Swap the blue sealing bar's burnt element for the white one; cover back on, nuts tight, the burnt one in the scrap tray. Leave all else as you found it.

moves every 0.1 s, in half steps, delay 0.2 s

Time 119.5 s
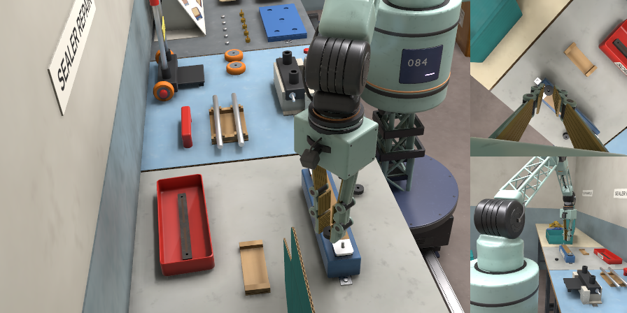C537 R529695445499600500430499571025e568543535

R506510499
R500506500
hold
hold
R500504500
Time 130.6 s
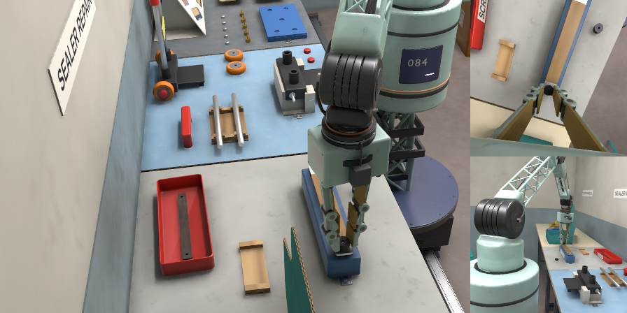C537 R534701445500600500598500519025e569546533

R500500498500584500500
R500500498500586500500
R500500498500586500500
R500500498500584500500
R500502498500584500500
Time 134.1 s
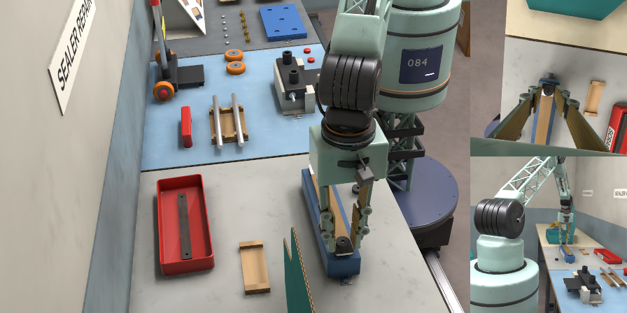C537 R534702445500600500401500484036e569546533

R498500500500416500500
R500500500500416500500
R502498500500418500500
R500500500502418500500
R500500502502416500500
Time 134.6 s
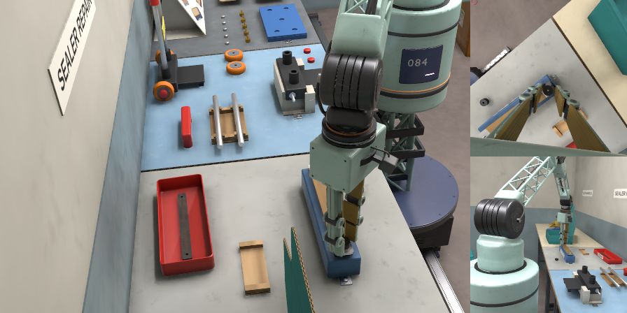C537 R534702445500600500440500420036e569546533

R500502500500416500500
R500498500500416500500
R500498500500418500500
R500500500500418500500
R500500500500416500500
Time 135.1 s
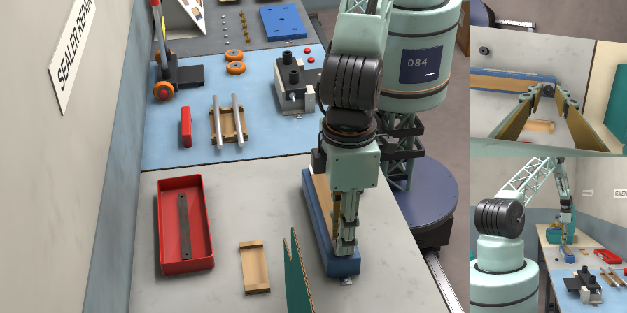C537 R534701445500600500512500401036e569546533

R500500500500416500500
R500500500500416500500
R500500500500416500500
R500500500500418500500
R500500500500418500500
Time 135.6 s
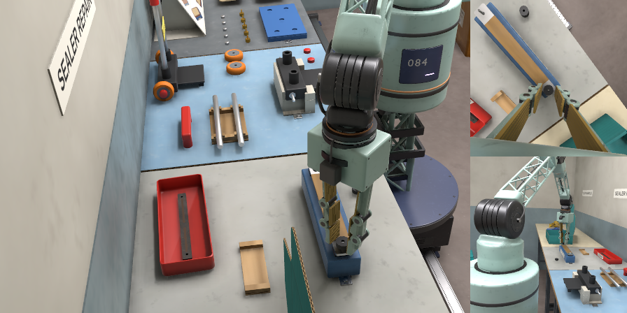C537 R534701445500600500578500437036e569546533

R498500500500416500500
R500500500500416500500
R500500500500418500500
R500500500500418500500
R500500500500416500500
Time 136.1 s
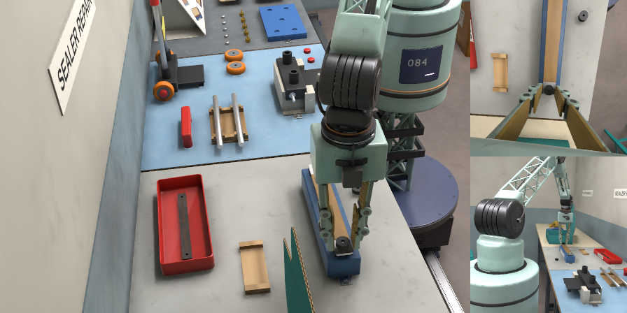C537 R534701445500600500600500508036e569546533

R500500500500416500500
R500500500500418500500
R500500500500418500500
R500500500500418500500
R500500500500416500500
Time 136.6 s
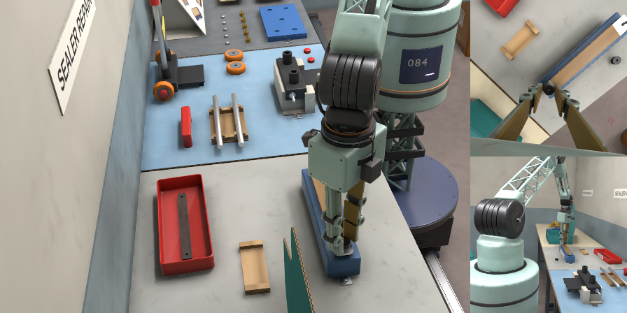C537 R534701445500600500566500575036e569546533

R500500500500430500478
R500500500500462500500
hold
hold
hold
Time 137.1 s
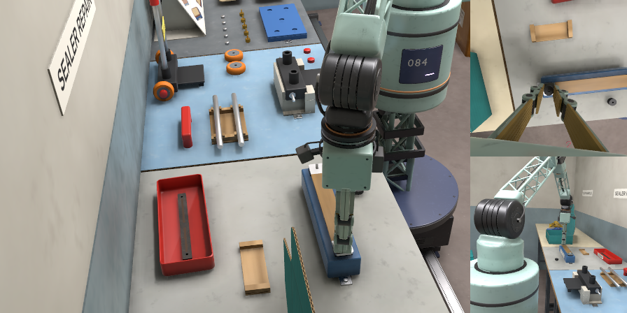C537 R534701445500600500517500599025e569546533

hold
R500500498500512500500
R500500498500544500500
R500500498500572500500
R500500498500582502500
R500500498500584502500
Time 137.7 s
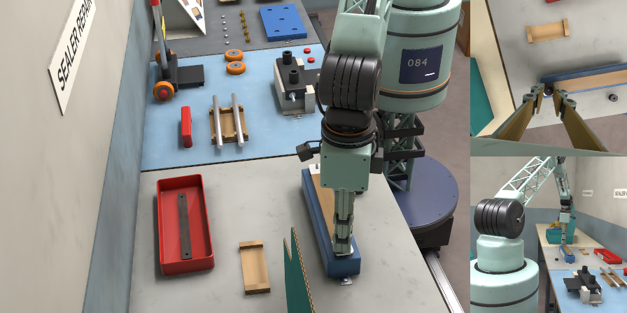C537 R534701445500600500530500595025e569546533

R500500498500586500500
R500500498498586500500
R500500498498584500500
R500500498498584500500
R500500498498586500500
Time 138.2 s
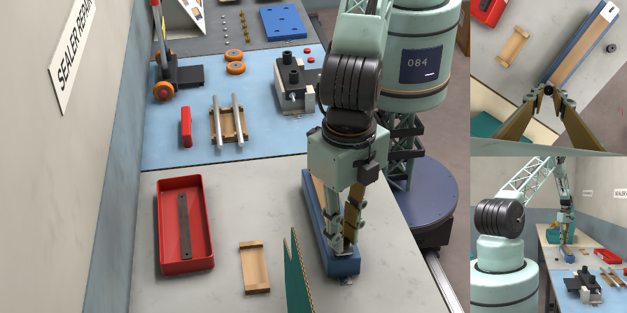C537 R534701445500600500587500549025e569546533

R500500498500586500500
R500500498500584500500
R500500498498584500500
R500500498498586500500
R500500498500586500500
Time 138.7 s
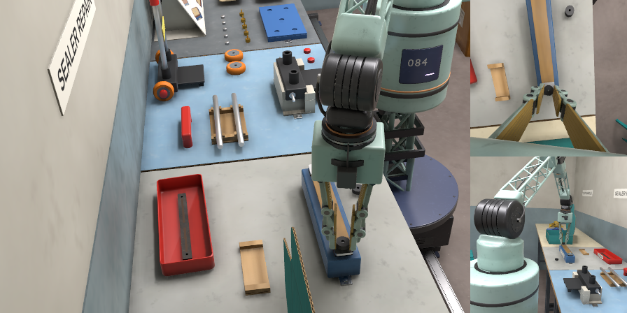C537 R534702445500600500597500475025e569546533

R500500498500584500500
R500500498500584500500
R500500498500586500500
R500500498500586500500
R500500498500584502500
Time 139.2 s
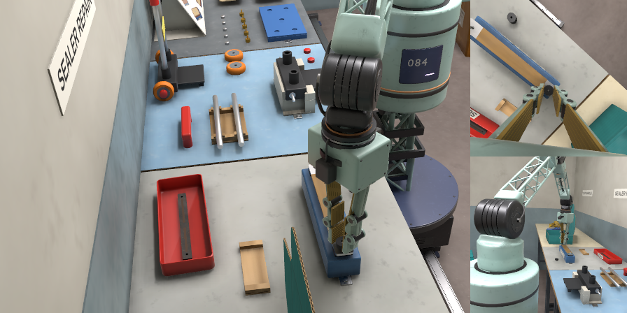C537 R534702445500600500553500415025e569546533

R500500498500584502500
R500500498500586500500
R500500498498586500500
R500500498498584500500
R500502498498584500500
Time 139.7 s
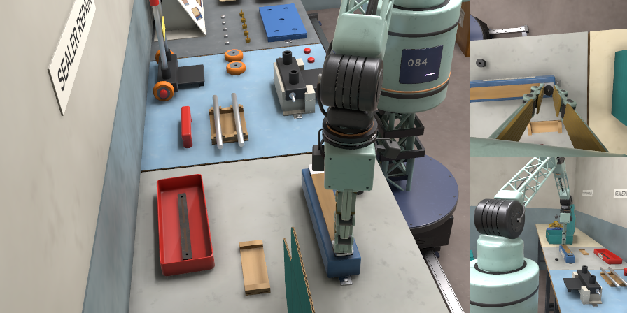C537 R534702445500600501479501402025e569546533

R498502498498586500500
R500502498498586500500
R500502498498584500500
R500502498500584500500
R500502498500586500500
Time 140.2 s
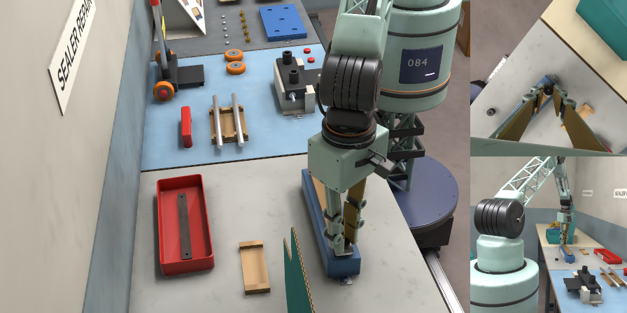C537 R534702445500600500417500444025e569546533

R500502498498584500500
R500502498498566500500
R500502498500534500500
hold
hold
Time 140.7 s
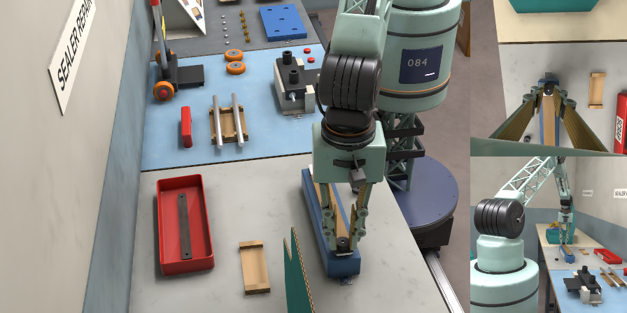C537 R534702445500600500401500512025e569546533

R500502498498500500511
hold
hold
hold
R500500502500496500500
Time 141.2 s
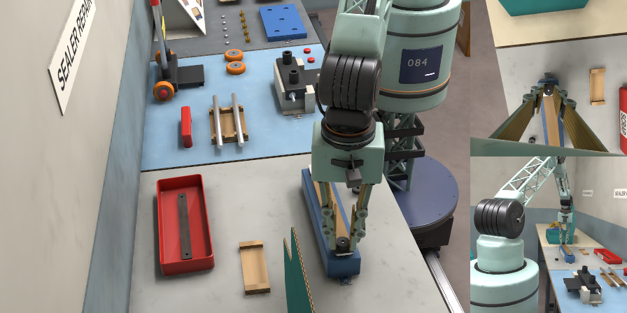C537 R534702445500600500401500516026e569546533

R500498502500466502500
R500500500500436502500
R500500500500418500500
R500500500502416500500
R500500500500416500500
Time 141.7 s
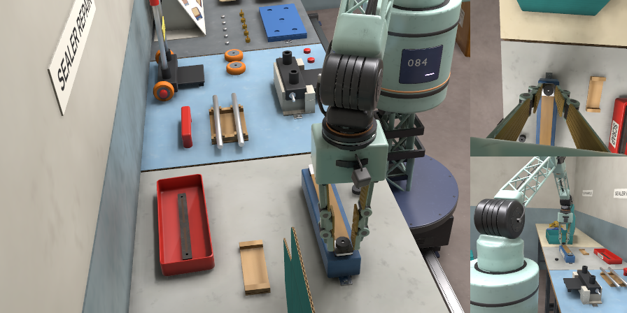C537 R534702445500600500400500493036e569546533

R500500500500418500500
R498500500500418500500
R500500500500416500500
R500500500500416500500
R500500500500418500500
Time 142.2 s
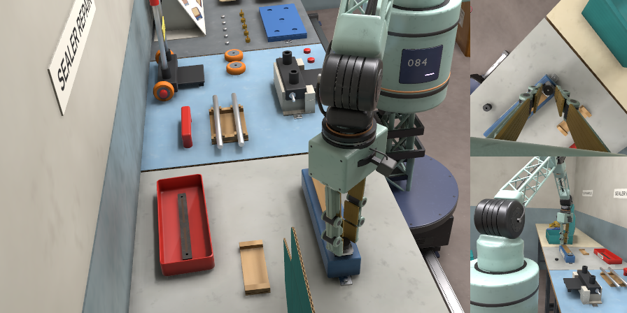C537 R534702445500600500433500426036e569546533

R500500500500418500500
R500500500500416500500
R500500500502416500500
R500500500502418500500
R500500500500416500500
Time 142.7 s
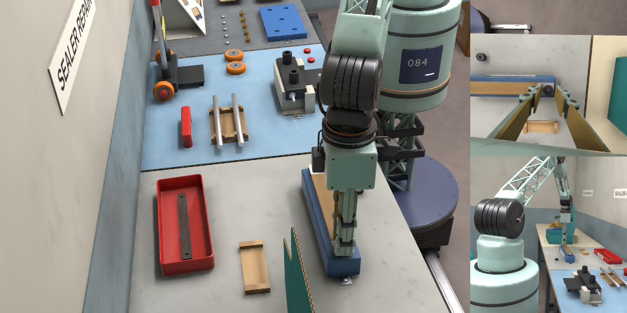C537 R534702445500600500503500400036e569546533

R500498500500416500500
R500498500500418500500
R500502500500416500500
R500502500500416500500
R500500500500416500500
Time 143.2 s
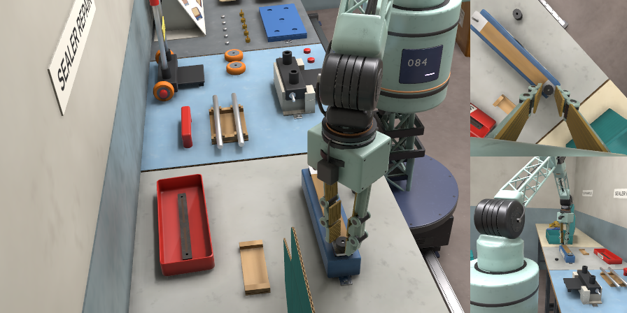C537 R534702445500600500571500430036e569546533

R500500500500418500500
R500498500500418500500
R500500500500416500500
R500500500500416500500
R500500500500418500500
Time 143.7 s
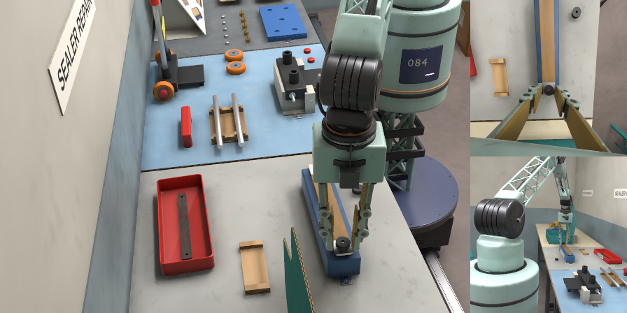C537 R534702445500600500600500499036e569546533

R500500500500418500500
R500500500500416500500
R500500500500416500500
R500500500500418500500
R500500500500416500500
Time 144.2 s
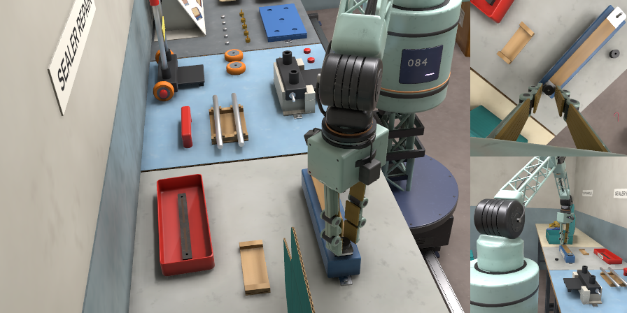C537 R534702445500600500573500569036e569546533

R500500500500426500478
R500500500500458500500
hold
hold
R500500500500500500500
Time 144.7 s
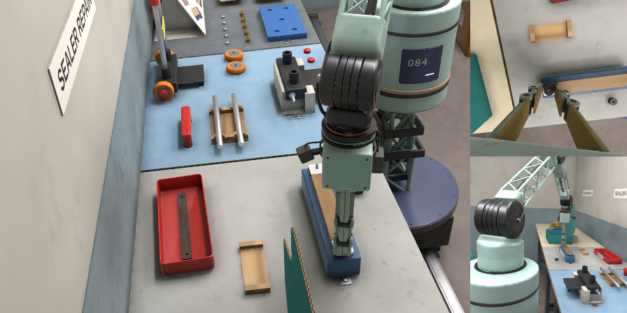C537 R534702445500600500517500599036e569546533

hold
R500500498500510500500
R500500498500540500500
R500500498500570500500
R500500498500582500500
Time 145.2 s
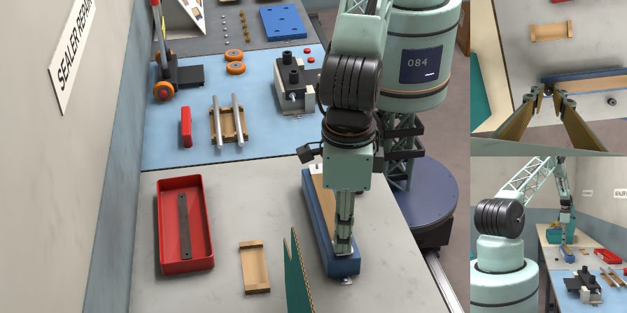C537 R534702445500600500519500598025e569546533

R500500498500586500500
R500500498500584500500
R500500498500586500500
R500500498500586500500
R500500498500584500500
